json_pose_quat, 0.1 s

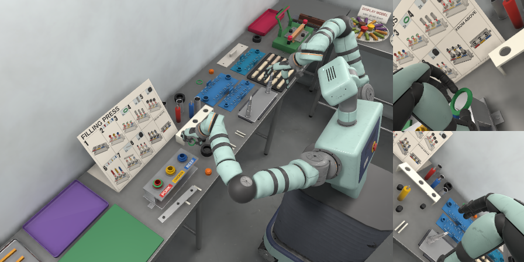R 405 11 344, 0 0 -100, 100 0 0, 81, tips 13 -10 103, 18 89 104, 3 90 105. L 595 332 133, 1 -1 -100, -96 -27 -1, 18, tips 14 -18 90, 14 -61 92, 5 -37 61. Base. Camera 60 1016 1181, 40 -53 -75, -80 -60 0
{"right": {"position": [0.405, 0.011, 0.344], "rotation": [0.001, -0.707, -0.707, 0.001], "gripper": 0.081, "thumb": [0.013, -0.010, 0.103], "index": [0.018, 0.089, 0.104], "middle": [0.003, 0.090, 0.105]}, "left": {"position": [0.595, 0.332, 0.133], "rotation": [0.000, 0.797, -0.604, 0.006], "gripper": 0.018, "thumb": [0.014, -0.018, 0.090], "index": [0.014, -0.061, 0.092], "middle": [0.005, -0.037, 0.061]}, "base": [0.000, 0.000, 0.000]}

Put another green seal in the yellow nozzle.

{"right": {"position": [0.405, 0.010, 0.344]}, "left": {"position": [0.596, 0.385, 0.134], "rotation": [-0.004, 0.794, -0.608, 0.003], "gripper": 0.017, "thumb": [0.014, -0.019, 0.090], "index": [0.014, -0.060, 0.092]}}
